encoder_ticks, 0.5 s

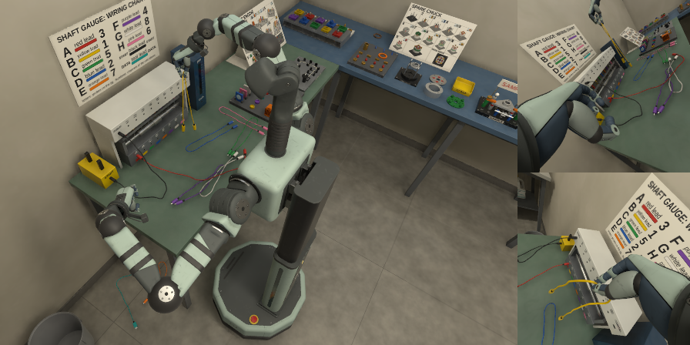R joints 151 -1 -21 77 -58 -37 8, 560 -157 1271, -10 14 -98, 85 53 -1, 0, tips 13 33 105, 15 44 106, 5 37 54, -8 36 47. L joints 148 101 49 117 59 -32 -98, 392 303 1100, 4 -41 -91, -67 67 -33, 14, tips 14 -21 90, 14 -58 92, 5 -37 62, -8 -34 56. Torso joints 808. Base. Camera -227 671 2106, 27 -56 -79, -84 -53 8
3772,2036,1814,2920,1391,1632,2135,0,13,33,105,15,44,106,5,37,54,-8,36,47,3735,3200,2609,3377,2717,1684,933,14,14,-21,90,14,-58,92,5,-37,62,-8,-34,56,808,0,0,2048

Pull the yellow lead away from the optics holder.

3741,1984,1883,2910,1392,1667,2132,0,14,44,101,16,33,101,6,37,54,-8,35,48,3735,3201,2609,3378,2716,1684,934,13,14,-21,90,14,-58,91,5,-37,63,-8,-33,56,808,0,0,2048
